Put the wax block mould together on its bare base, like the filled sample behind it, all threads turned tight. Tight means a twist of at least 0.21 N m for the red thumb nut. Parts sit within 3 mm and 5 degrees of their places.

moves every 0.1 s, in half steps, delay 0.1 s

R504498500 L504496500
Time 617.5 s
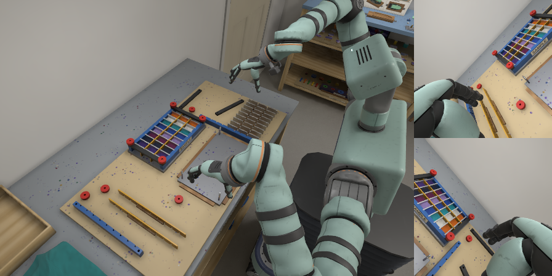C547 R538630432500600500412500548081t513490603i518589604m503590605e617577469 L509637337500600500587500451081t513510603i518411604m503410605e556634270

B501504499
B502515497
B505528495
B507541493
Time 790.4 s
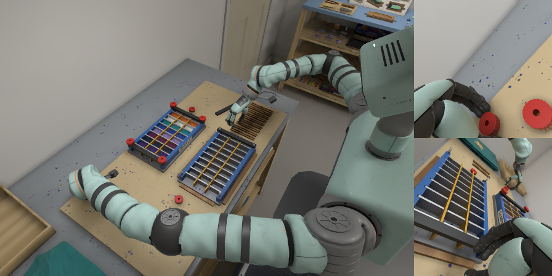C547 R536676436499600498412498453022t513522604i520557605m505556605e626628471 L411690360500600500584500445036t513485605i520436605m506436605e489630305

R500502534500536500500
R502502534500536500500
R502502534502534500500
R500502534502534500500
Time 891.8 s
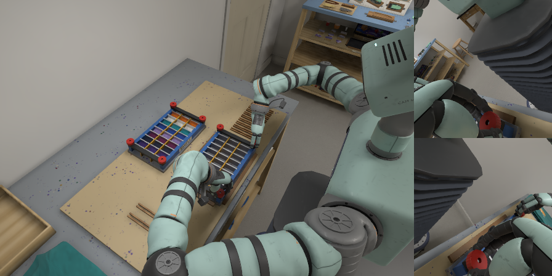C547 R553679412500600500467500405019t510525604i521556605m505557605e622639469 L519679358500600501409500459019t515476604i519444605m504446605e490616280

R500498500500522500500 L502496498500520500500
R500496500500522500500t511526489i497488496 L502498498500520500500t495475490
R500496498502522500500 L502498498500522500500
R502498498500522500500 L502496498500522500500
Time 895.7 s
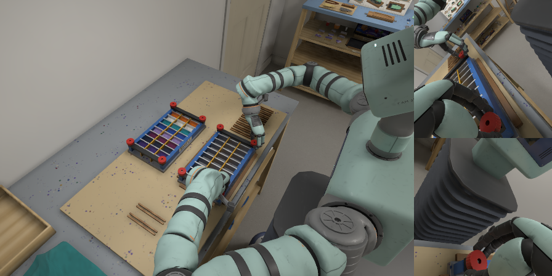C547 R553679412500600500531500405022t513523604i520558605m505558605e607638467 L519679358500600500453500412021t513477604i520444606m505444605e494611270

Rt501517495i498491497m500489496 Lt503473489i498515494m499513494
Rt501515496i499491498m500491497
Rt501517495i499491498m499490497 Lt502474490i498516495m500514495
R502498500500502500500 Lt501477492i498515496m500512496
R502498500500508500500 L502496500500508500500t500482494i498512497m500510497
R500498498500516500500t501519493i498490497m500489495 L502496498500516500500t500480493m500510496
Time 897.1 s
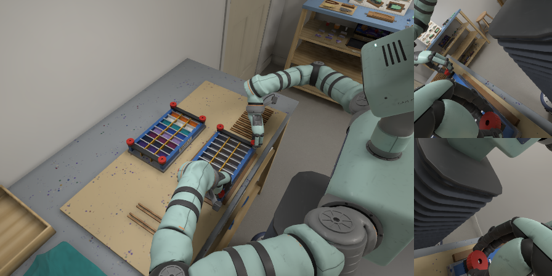C547 R553679412500600500499500400019t509525603i520555605m505558605e615638468 L519679358501600500427501431019t516476604i520444606m504446605e492614274

R500496498500522500500t508523491 L502496498500520500500
R498498498500522500500 L502496498500520500500e495500516
R498496498500520500500 L502498498500520500500t496474489
R500496500500520500500e512506501 L502498498500520502500
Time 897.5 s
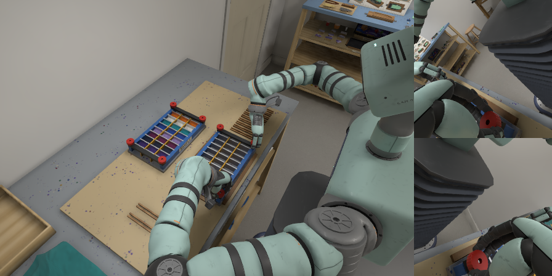C547 R553679412501600500485500401019t508525603i521555605m505557605e618638469 L519679358501600500418501443018t518476604i519444606m504447604e491615277

R500496500502522500500t510524491 L502496498500520502500t494475490
R500496498502522500500 L502496498500520500500
R500496500500522502500 L502498498500522500500t493475489
R500496500500522502500t512524490 L502498498500522500500
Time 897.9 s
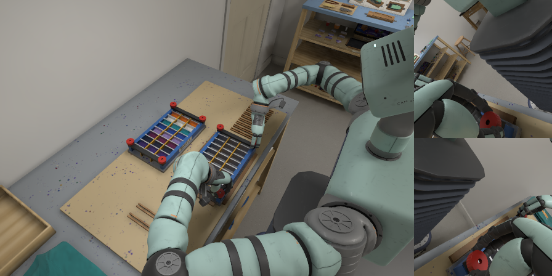C547 R553679412500600500468500405019t508525603i521555605m505557605e621638469 L519679358500600501410501457018t518476604i519444606m503447604e490616280

R500498500500522500500 L502496496500520500500t492474489
R500498500500522500500 L502496498500520500500
R498496500500522500500t514524490 L502498498500522500500t491475489
R498496500500522500500 L502498498500522500500
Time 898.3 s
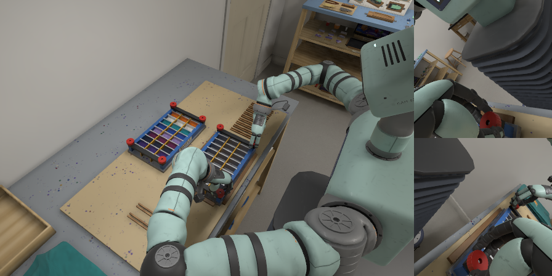C547 R553679412501600500456500410019t508525603i521555605m505557605e624638470 L519679358501600501405501469018t518476604i519444606m503447605e490617283

R500498500500522500500 L502496498500520502500t489474489
R504498498500522500500i497487496m500487495 L502496498500520502500
R506496496502522500500 L502496496500522500500
R504496496500520500500 L502496498500520500500
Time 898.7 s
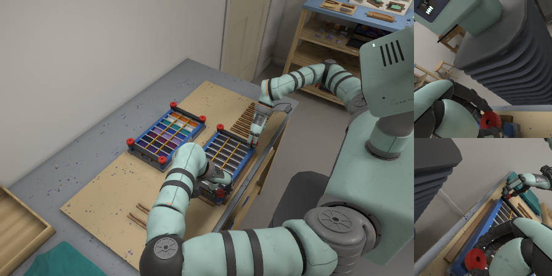C547 R552679412500600501442501419018t508525603i521557605m505555605e626637470 L519679358501600500401501485019t516476604i519444606m503446605e489618286

R504496496500512500500t515524490i497486495m500488495 L502498498500514502500t489475489m502510495
hold
L502496496500502500500
hold
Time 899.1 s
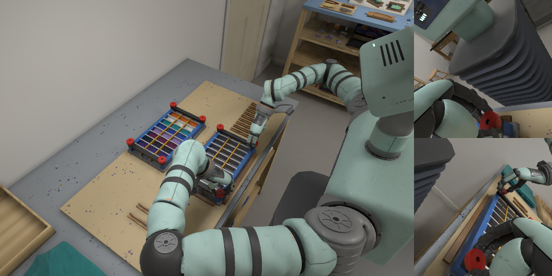C547 R552679412500600500439501421018t508525603i521557605m505555605e627637470 L519679358500600500401500488019t515476604i520444606m505446605e489618288

Rt512519493i497489497m499491496 Lt495481493i499513496m500508497
Rt505506499i499496499m500497499 Lt497493498i500504499m500503499
Rt500499500i500501500m500501500 Lt500501500i500499500m500499500
Rt501499500i500501500 Lt500501500i499499500
R504498498500502500500t502498500i500502500m500501500 Lt499501500i499498500m500498500
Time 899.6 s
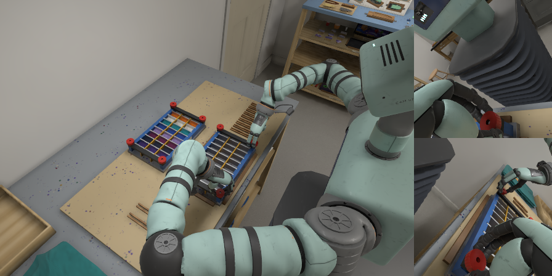C547 R553679412500600500439501421021t506524603i521558605m505557605e627636470 L519679358500600500401500489023t516478604i520442606m504444605e489618288

Rt502498500i500502500m500501500 L502498498t499502500i500498500m500498500
Rt502494500i500505500m500504500 Lt499505500i500496500m500495500
Rt503494501i499504500m500504500 Lt498505500m501495500
Rt503496501i499501500 Lt498503500i500498500m501497500
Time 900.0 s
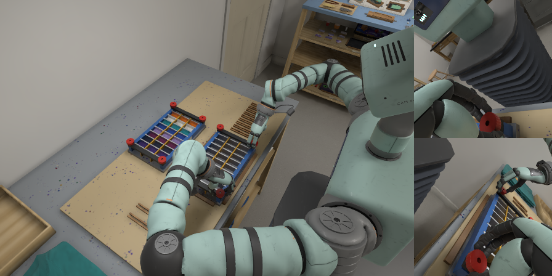C547 R553679412500600500438501421029t509519603i521562605m505560605e627637470 L519679358500600500401500489030t515482604i519439606m504440605e489618288

Rt503499501m500501500
Lt499500500
hold
Rt501500500
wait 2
R500470498t500494500i500506500m500505500 L500474498500498500500t499505500i501495499m500494500
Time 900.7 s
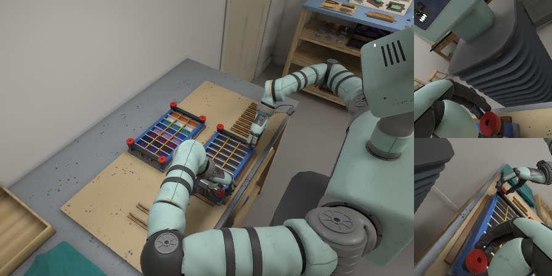C547 R553679412501600500438501421032t512517604i520562605m505562605e627637470 L519679358500600500401500489033t513484604i519438606m505438605e489618288

R500440500 L496448496500494500500e503468488
R502420504 L485436489500486500500e508456478
R501412514m500502500 L475436484500476500500i500498500
R501432544 L471448482500470500500t500501500
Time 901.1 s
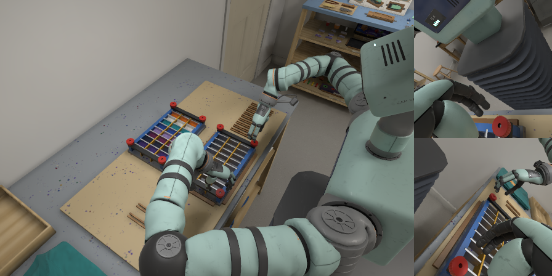C547 R553663414500600501438501421043t512512604i520567605m505567605e627626471 L515666356500600500402500478043t513488604i520433605m505433605e491609282

R499460570 L469462482500470500500
R499480574 L469468484500470500500
R500494562 L469470486500468500500
R501498536 L469472484500468500500
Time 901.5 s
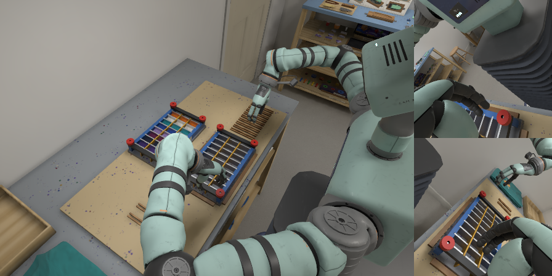C547 R552658429500600500438500421044t512511604i520568605m505568605e633622471 L508659353500600500410500456044t513489604i520433605m505432605e494605273

L469476482500472500500
L477492486500478500500
L485506491500484500500
L492506495
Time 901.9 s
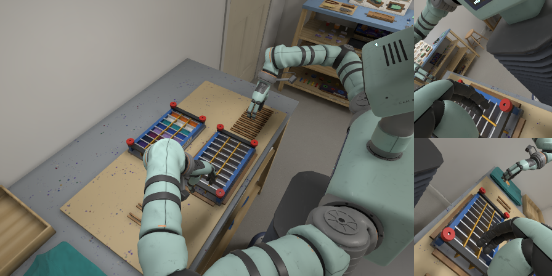C547 R553658430500600500438500421044t512511604i520568605m505568605e634622471 L503658350500600501420501440044t513489604i520433605m505432605e496604268

hold
hold
hold
hold
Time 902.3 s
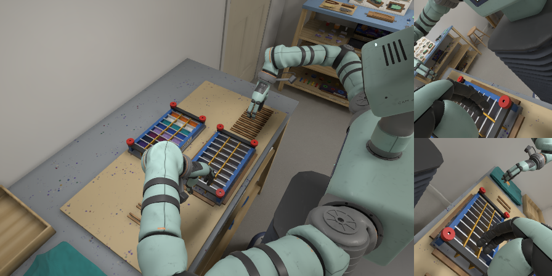C547 R552658430500600500438500421044t512511604i520568605m505568605e634622471 L502658350500600500420501440044t513489604i520433605m505432605e496604267

hold
hold
hold
hold
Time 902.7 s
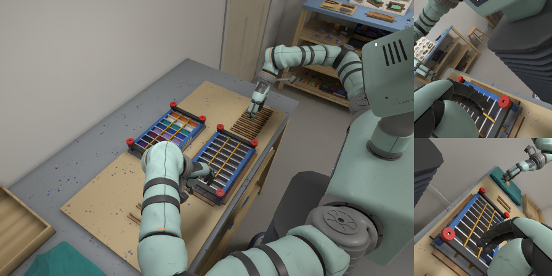C547 R552658430500600500438501421044t512511604i520568605m505568605e634622471 L502658350500600500420501440044t513489604i520433605m505432605e496604267

hold
hold
hold
hold
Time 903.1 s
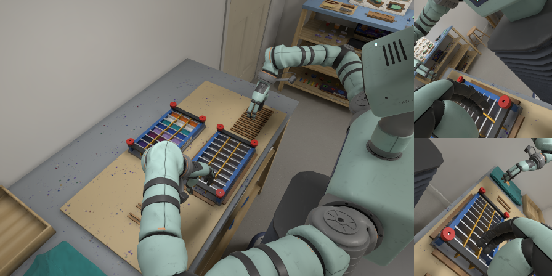C547 R552658430500600500438500421044t512511604i520568605m505568605e634622471 L502658350500600500420501440044t513489604i520433605m505432605e496604267

done
